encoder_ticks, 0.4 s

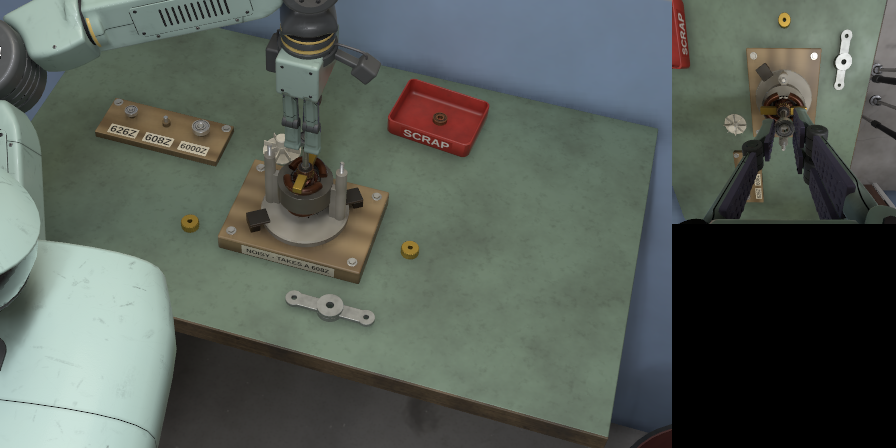R joints -21 116 75 94 62 102 22, 629 -255 190, 0 0 -100, -98 21 0, 20. Torso joints 610. Base. Camera -308 -344 1166, 63 3 -78, 8 -100 3
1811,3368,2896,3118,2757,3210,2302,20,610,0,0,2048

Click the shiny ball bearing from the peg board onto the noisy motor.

1807,3361,2900,3128,2761,3202,2301,0,610,0,0,2048
